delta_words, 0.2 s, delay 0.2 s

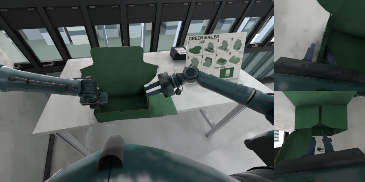R 54 399 378, -87 50 -1, 13 21 -97, 26. L -206 471 354, -15 91 38, 98 10 15, 31. Base. Head -10 46. Camera 512, 0 72 69, 100 0 0

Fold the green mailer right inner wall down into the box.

R right 94 up 17 tipaway 27 ccw 14 tipright 10 close 9 L right 4 up 4 away 19 tipnear 6 cw 4 tipright 5 close 12 B500500500
